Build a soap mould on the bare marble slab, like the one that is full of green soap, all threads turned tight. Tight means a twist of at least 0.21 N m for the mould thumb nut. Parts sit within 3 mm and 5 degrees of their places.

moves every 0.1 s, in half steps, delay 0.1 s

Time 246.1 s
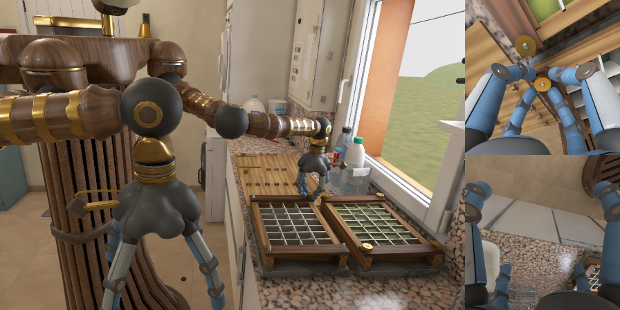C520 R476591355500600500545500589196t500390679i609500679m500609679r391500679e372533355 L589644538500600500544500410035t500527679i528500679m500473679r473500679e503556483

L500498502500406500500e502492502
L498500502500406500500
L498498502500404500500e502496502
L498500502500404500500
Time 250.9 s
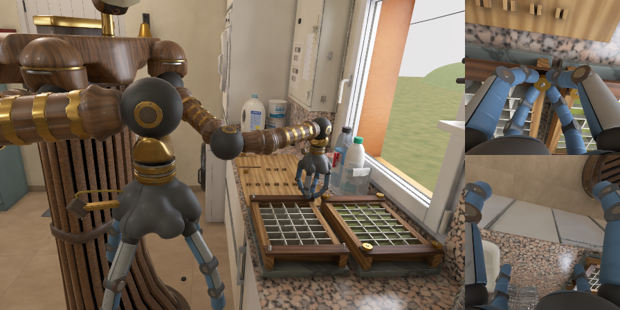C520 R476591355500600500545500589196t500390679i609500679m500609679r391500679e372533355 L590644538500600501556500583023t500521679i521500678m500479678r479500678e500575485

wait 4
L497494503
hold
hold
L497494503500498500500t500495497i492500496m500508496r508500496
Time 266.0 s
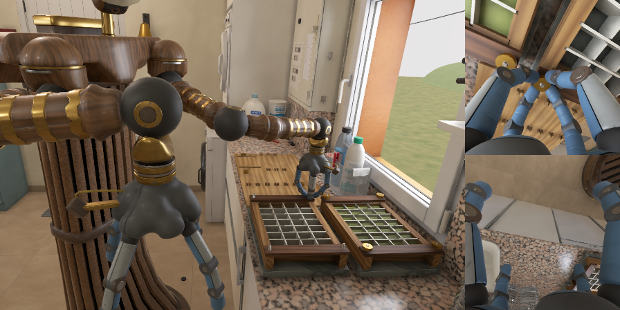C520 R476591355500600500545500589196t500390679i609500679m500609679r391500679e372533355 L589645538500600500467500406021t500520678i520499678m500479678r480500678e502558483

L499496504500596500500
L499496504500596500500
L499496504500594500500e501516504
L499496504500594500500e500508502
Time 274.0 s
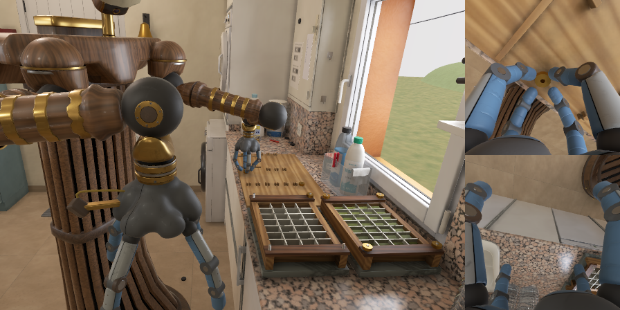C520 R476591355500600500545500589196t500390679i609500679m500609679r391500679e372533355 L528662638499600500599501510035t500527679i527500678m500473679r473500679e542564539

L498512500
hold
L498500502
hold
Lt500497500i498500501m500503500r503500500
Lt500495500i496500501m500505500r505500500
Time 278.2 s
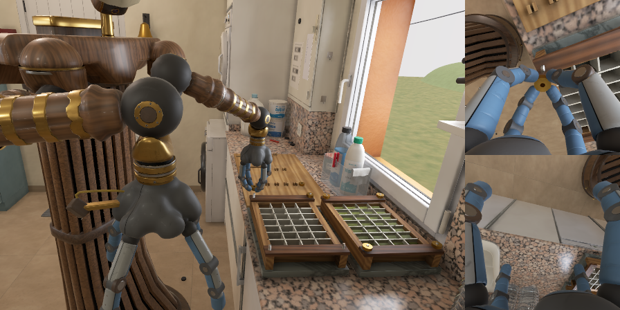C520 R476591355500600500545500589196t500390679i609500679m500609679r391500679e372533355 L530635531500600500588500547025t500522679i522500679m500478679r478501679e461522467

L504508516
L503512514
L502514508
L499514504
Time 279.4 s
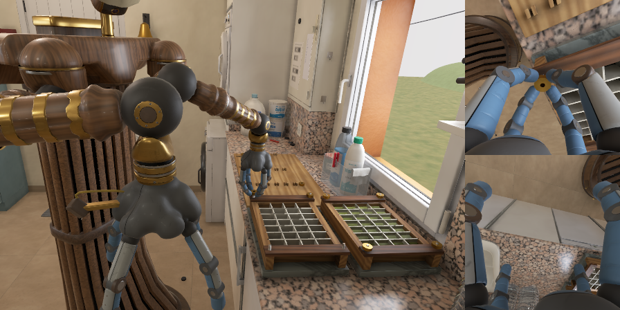C520 R476591355500600500545500589196t500390679i609500679m500609679r391500679e372533355 L530642533500600500588500547025t500522679i522500679m500478679r478501679e465527467

L498506502t500490495i487500493m499516491r516500491
L498512502
L501512504500506500500i486500493
L501508504500516500500
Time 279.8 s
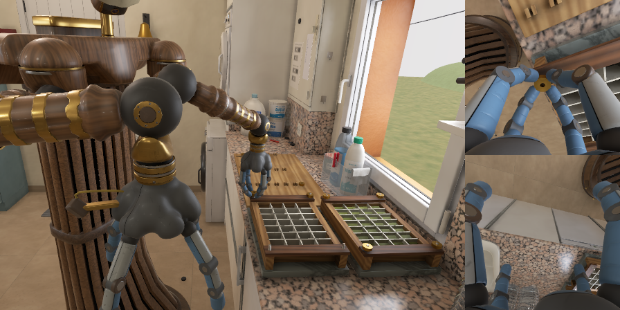C520 R476591355500600500545500589196t500390679i609500679m500609679r391500679e372533355 L530643533500600500588500547024t500522679i522500679m500478679r478501679e465528467

L498504502500548500500r515500492e498510498
L498502502500580500500
L498502502500594500500
L498502502500596500500e493524497
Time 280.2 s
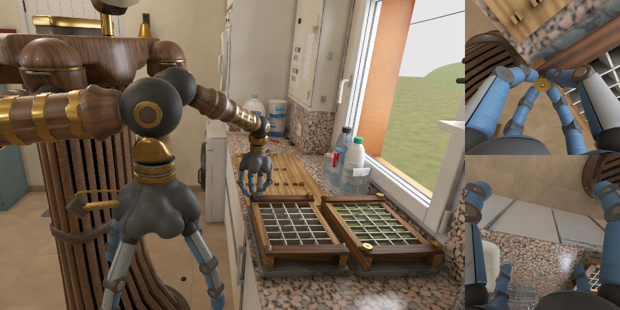C520 R476591355500600500545500589196t500390679i609500679m500609679r391500679e372533355 L530644533500600500599500515024t500522679i522499679m499478679r478501679e464530466

L498502502500596500500
L498502502498596500500
L498502502498598500500i486502493m501516492r515498492e493526495
L498502502500598500500
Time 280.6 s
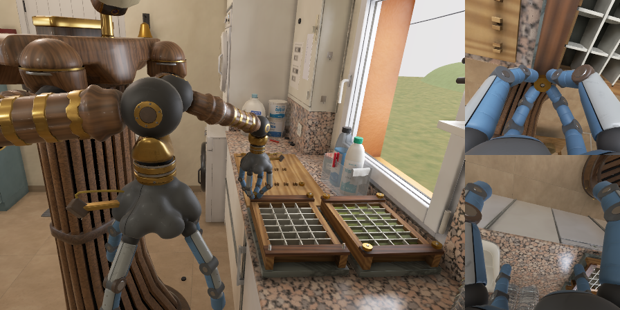C520 R476591355500600500545500589196t500390679i609500679m500609679r391500679e372534355 L530644533500600500584500446024t500522679i522499679m499478679r478501679e462536465

L498500502500596500500e491522496
L498500502500596500500
L499502504500596500500
L498500502498596500500e493528497
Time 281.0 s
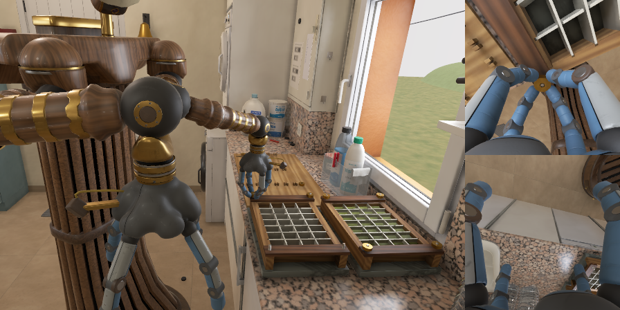C520 R476591355500600500545500589196t500390679i609500679m500609679r391500679e372533355 L530644533500600500526500404024t500522679i522500679m500478679r478500678e460541464

L498502502498596500500
L498502502500596500500e491524498
L498500502500596500500
L498500502500594500500
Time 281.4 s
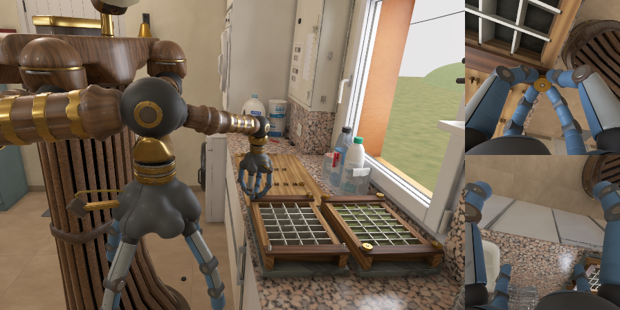C520 R476591355500600500545500589196t500390679i609500679m500609679r391500679e372533355 L530644533500600500456500410024t500522679i522500679m500478679r478500678e458546464

L498502502500594500500
L498500502500596500500e492532502
L498500502500596500500
L498502502500596500500e492528502
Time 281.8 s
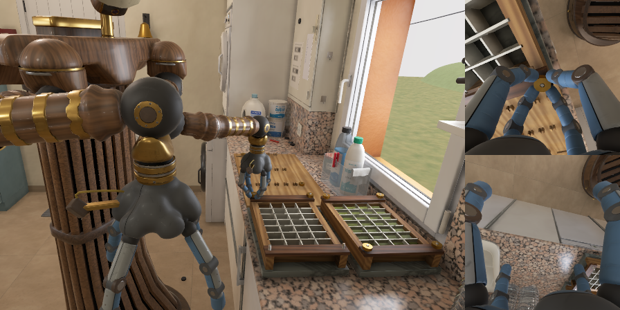C520 R476591355500600500545500589196t500390679i609500679m500609679r391500679e372533355 L530644533500600500407500462024t500522679i522500679m500478679r478500679e456553463

L498500502500596502500
L498500502500596502500t499490495i486500492r515501492
L498500502500596500500
L498500502500594500500e491534504
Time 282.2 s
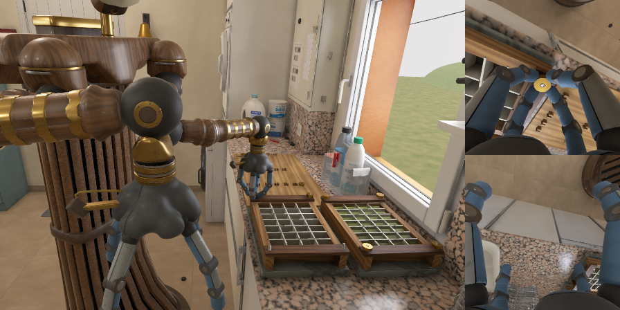C520 R476591355500600500545500589196t500390679i609500679m500609679r391500679e372533355 L530644533500600500406500533024t500522679i522500679m500478679r478500679e455561464

L499500504498594500500
L499500504498596500500
L498500502500596500500e489538507
L498500502500596500500
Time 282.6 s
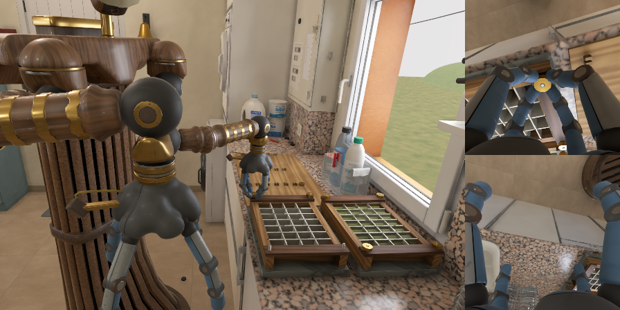C520 R476591355500600500545500589196t500390679i609500679m500609679r391500679e372533355 L530644533500600500452500587024t500522679i522499678m499478679r478501679e453569465

L498500502500596500500t499490495i487501493r516499492e492538510
L498500502500586500500
L498500502500562500500
L499500504498536500500
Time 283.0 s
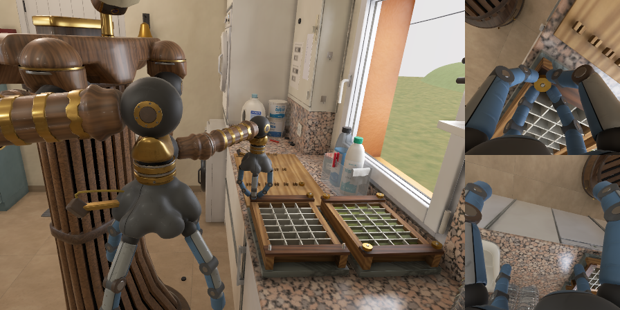C520 R476591355500600500545500589196t500390679i609500679m500609679r391500679e372533355 L530644533500600500519500598024t500522679i522499678m499478679r478501679e451577467

L499500504498516500500
hold
hold
L498498502500496500500t499492496i489501495m501513493r512499494
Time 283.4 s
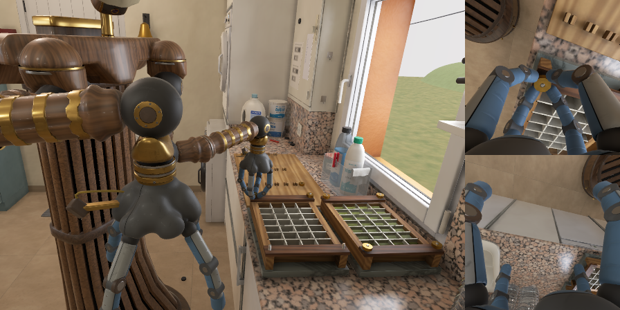C520 R476591355500600500545500589196t500390679i609500679m500609679r391500679e372533355 L530644533500600500536500593024t500522679i522500678m499478679r478501679e451580468

L498498502500494500500t500497499i496500498m500505498r505499498e499490496
L498498502500492500500t500501500i501500500m500499500r499500500
L498500502500486500500t500501500i501500500
L499500504500462500500t500502500i501500500m500498500r498500500
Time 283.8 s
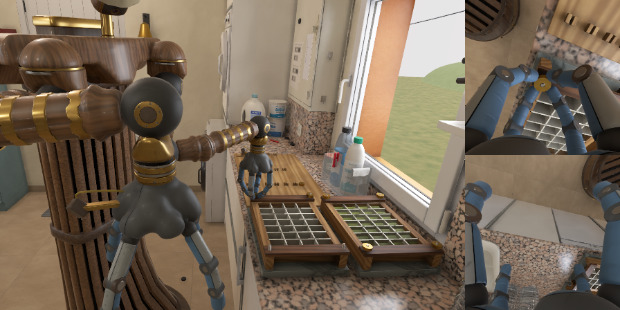C520 R476591355500600500545500589196t500390679i609500679m500609679r391500679e372533355 L530644533500600500532500595026t500523679i523500679m500477679r477501679e451579467

L499500504500434500500t500502500i502500500m500498500r498500500e505470493
L498498502500414500500t500503500i503500500m500497500r497500500
L498498502500404500500m500496500e506458490
L498500502500402500500i502500500r498500500
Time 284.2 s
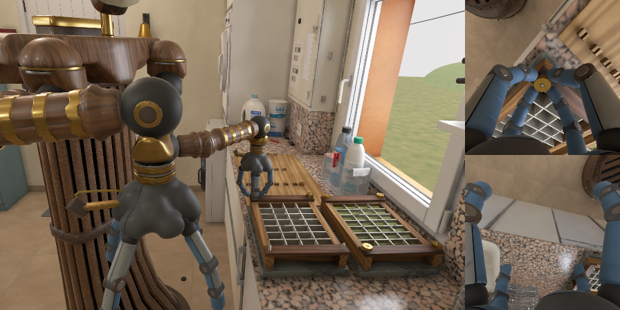C520 R476591355500600500545500589196t500390679i609500679m500609679r391500679e372533355 L530644533500600500488500599031t500526679i525500679m500475679r475501679e452573466

L500500502500404500500m500498500e506460492
L499500504500404500500t500501500i501500500
L499498504500404500500
L498498502500406500500e507464496
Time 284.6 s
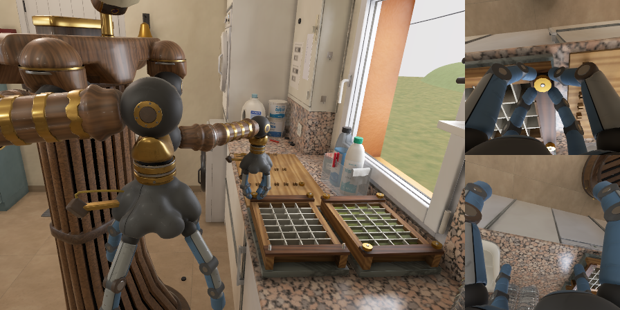C520 R476591355500600500545500589196t500390679i609500679m500609679r391500679e372533355 L530644533500600500424500565036t500527679i527500679m500472679r473501679e454564464

L500498502500406500500
L498500502500404500500e505466497
L498500502500404500500
L498498502500406500500e506468499
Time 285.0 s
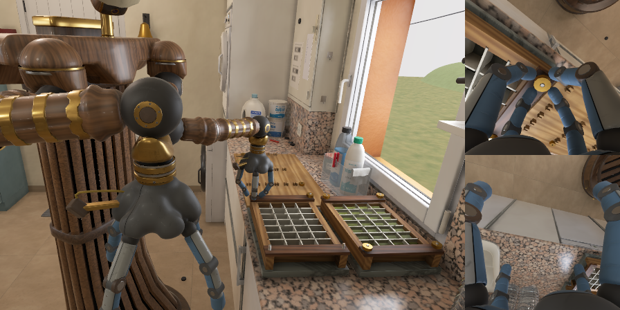C520 R476591355500600500545500589196t500390679i609500679m500609679r391500679e372533355 L530644533500600500400500499036t500528679i527500679m500472679r473501679e456557464

L499498504500406500500
L500498502500404500500e508468500
L498500502500404500500
L498500502500406500500e508470500
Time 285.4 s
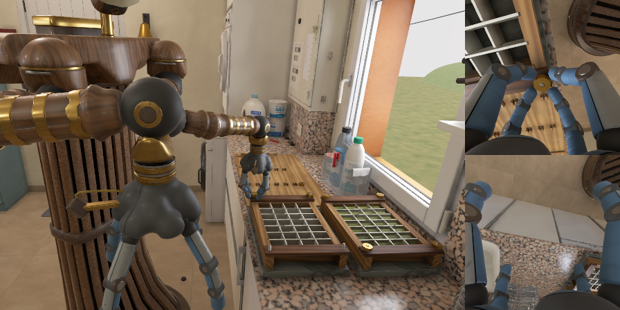C520 R476591355500600500545500589196t500390679i609500679m500609679r391500679e372533355 L530644533500600500426500433036t500528679i527500679m500472679r473501679e458550464

L499500504500406500500
L498498502500404500500e506468501
L498498502500404500500
L498500502500406500500
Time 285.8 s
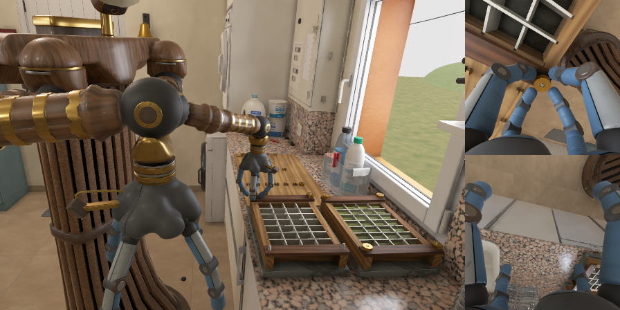C520 R476591355500600500545500589196t500390679i609500679m500609679r391500679e372533355 L530644533500600500489500401036t500528679i527500679m500472679r473501679e460543464

L499500504502406500500
L500498502500404500500e505476503
L500498502500404498500
L498498502500406500500e505474503
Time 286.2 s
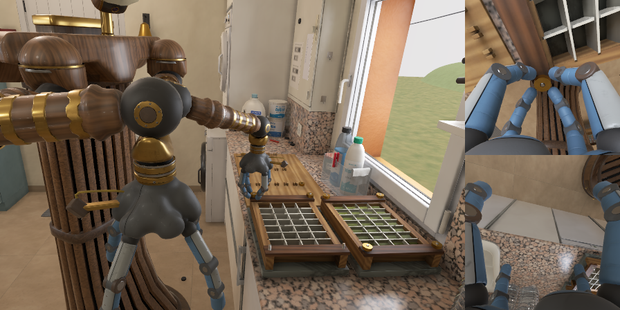C520 R476591355500600500545500589196t500390679i609500679m500609679r391500679e372533355 L531644533500600500558500419036t500528679i527500679m500472679r473501679e462538465

L498498502500406500500
L499502504500404500500
L499500504500404500500e507480505
L498498502500404500500
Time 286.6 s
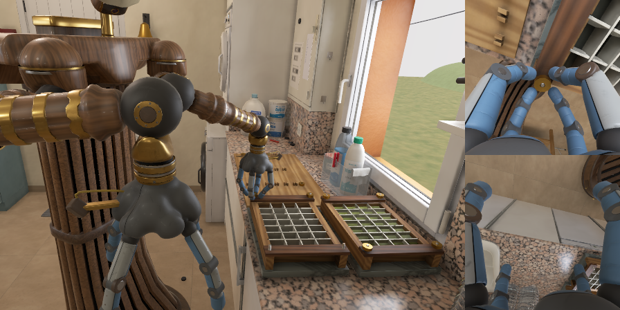C520 R476591355500600500545500589196t500390679i609500679m500609679r391500679e372533355 L530644533500600500597500477036t500528679i527500679m500472679r473501679e464533465

L498498502500416500500
L498498502500438500500e503484503
L498500502500462500500
L498500502500484500500
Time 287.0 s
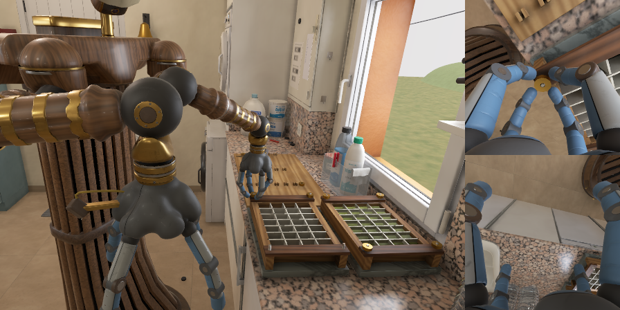C520 R476591355500600500545500589196t500390679i609500679m500609679r391500679e372533355 L530644533500600500593500538036t500528679i527500679m500472679r473501679e465529466

L498500502500496500500
hold
hold
L499498504500504500500t500494500i495500500m500506500r505499500
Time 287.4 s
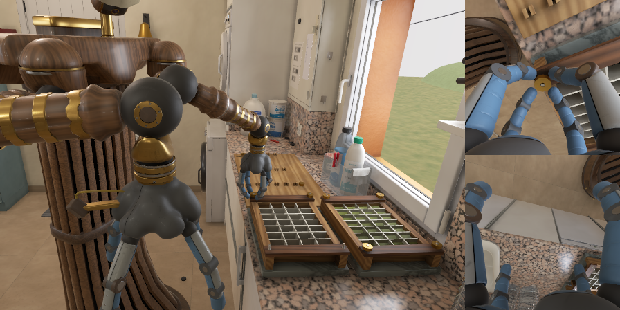C520 R476591355500600500545500589196t500390679i609500679m500609679r391500679e372533355 L530644533500600500589500545036t500528679i527500679m500472679r473501679e465528467

L499498504500506500500
L499500504500508500500t500494500i495500500m500506500r506500500
L498500502500516500500t500499499i494500499m500507499r503500499
L498500502500540500500t500497498i497500498m500504498r504500498
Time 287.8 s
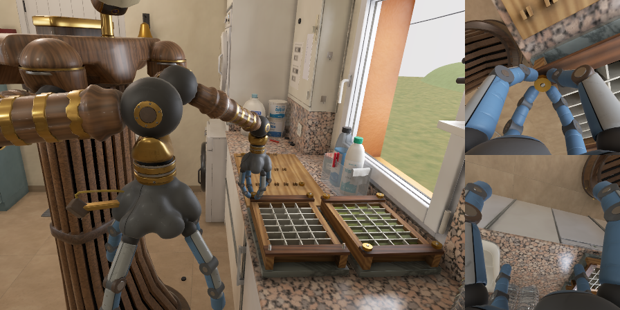C520 R476591355500600500545500589196t500390679i609500679m500609679r391500679e372533355 L530644533500600500592500540027t500523680i523500679m500476680r476500680e465529467

L498500502500566500500t500493497i492501496m501509495r509500496e495514497
L500500502500584500500t500489495i488501493m501513492r513499493
L500500502500592500500t500489494i486501492m501514492r515499492
L498498502500596500500i486502493e491518496
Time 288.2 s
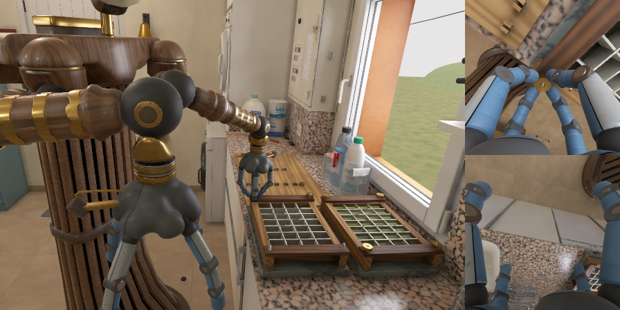C520 R476591355500600500545500589196t500390679i609500679m500609679r391500679e372533355 L530644533500600501599500489023t500521679i521499678m499479679r479500678e464532466

L498498502498596500500t500490495
L498498502498596500500
L498498502500596500500
L498498502500596500500e491526498
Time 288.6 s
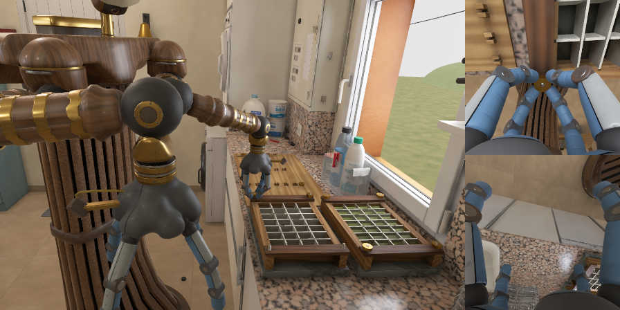C520 R476591355500600500545500589196t500390679i609500679m500609679r391500679e372533355 L530644533500600500567500426023t500521678i521499678m500479678r479500678e462536465

L498498502498594500500
L498498502498594500500
L498498502500596500500e491524498
L498498502500596500500
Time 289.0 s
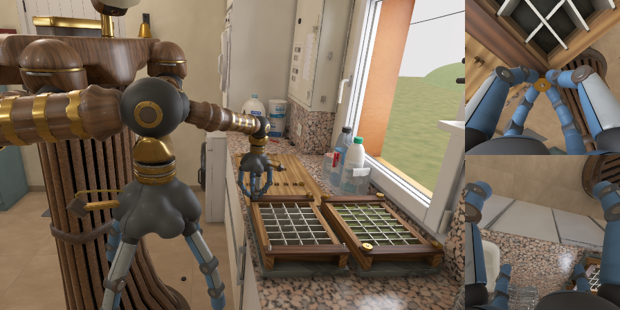C520 R476591355500600500545500589196t500390679i609500679m500609679r391500679e372534355 L530644533500600500501500400023t500521678i521499678m500479678r479500678e460543464

L498498502500596500500
L498498502500596500500e492526500
L498498502498596500500i487504493m501514493
L499498504498594500500e493524497
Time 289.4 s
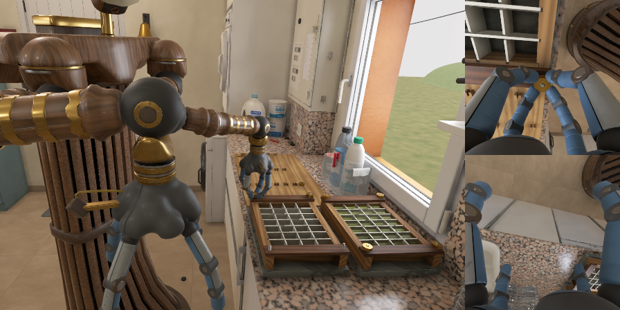C520 R476591355500600500545500589196t500390679i609500679m500609679r391500679e372533355 L530644533500600500434500425023t500521678i521499678m499479679r479500678e458548463

L498496502500594500500
L498496502500596500500
L498498502500596500500e492528502
L498498502500596500500
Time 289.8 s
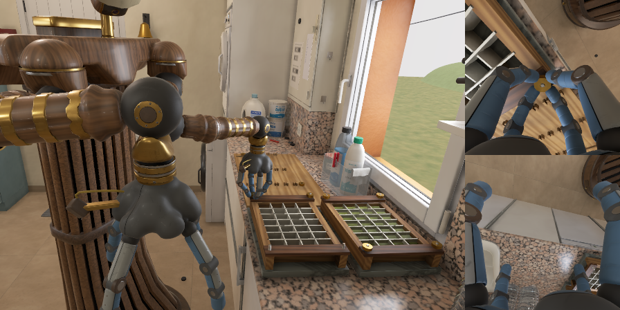C520 R476591355500600500545500589196t500390679i609500679m500609679r391500679e372534355 L530644533500600500401500487023t500521679i521500678m500479679r479500678e456555463

L498498502500596500500
L498498502500596500500e493532504
L499498504500594500500
L499498504500594500500
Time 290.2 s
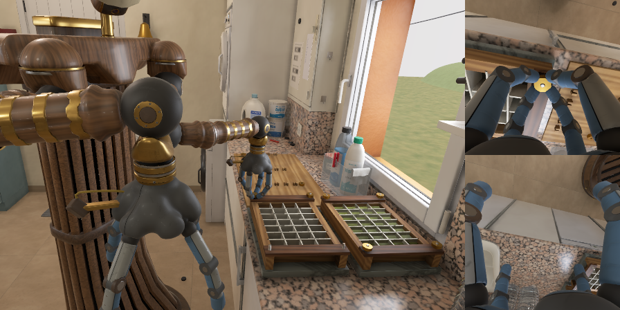C520 R476591355500600500545500589196t500390679i609500679m500609679r391500679e372533355 L530644533500600500418500557023t500521679i521500678m500479679r479500678e454562464

L498496502500596500500e491536506
L499496504500596500500
L499498504500596500500e494536508
L498496502500598500500
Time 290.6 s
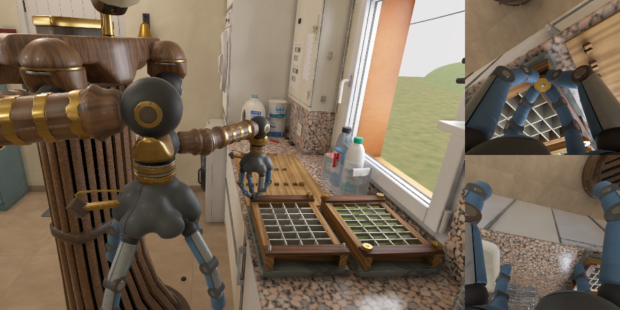C520 R476591355500600500545500589196t500390679i609500679m500609679r391500679e372533355 L530644533500600500476500597023t500521679i521500678m500479679r479500678e452570465

L498496502500586500500
L499498504500564500500e495524507
L499496504498538500500
hold
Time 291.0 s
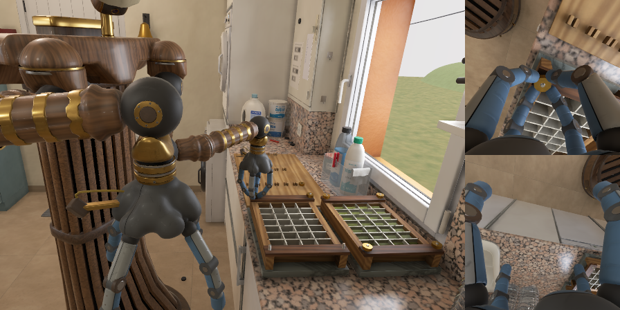C520 R476591355500600500545500589196t500390679i609500679m500609679r391500679e372533355 L530644533500600500532500595023t500521679i521500678m500479679r479500678e451578467

L498496502500502500500t500492495i489503494m502512494r511499494
Lt500493497i491503496m502509496r509499496
hold
hold
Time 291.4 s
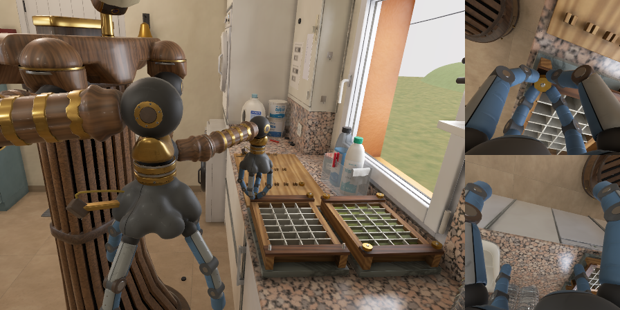C520 R476591355500600500545500589196t500390679i609500679m500609679r391500679e372533355 L530644533500600500535500594023t500522679i521500678m500479679r478500679e451578467

Lm501510495
hold
L498496502
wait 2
Lt500496498i495501498m501505498r505500498
L499496504500496500500t500499500i499500500m500501500r501500500
L499496504500492500500t500501500i501500500m500499500r499500500
L498496502500486500500t500502500i502500500m500499500r498500500
L498498502500460500500t500502499i502500499m500498499r498500499
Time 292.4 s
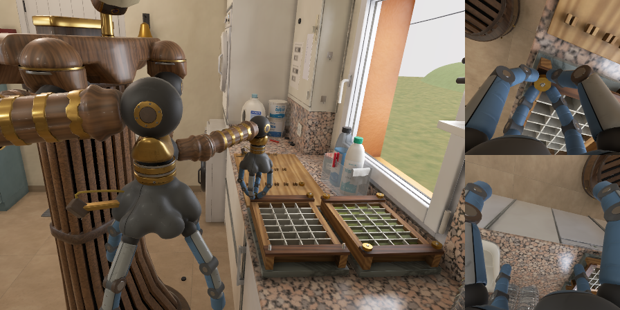C520 R476591355500600500545500589196t500390679i609500679m500609679r391500679e372533355 L530644533500600500532500595026t500523680i523500679m500477680r477500680e451578467

L498498502500434500500t500503499i503500499m500497499r497500499e506466492
L498500502500416500500t500505499i504500499m500495499r496500499
L498500502500408498500t500503500i503500501
L499500504500406498500e507464494
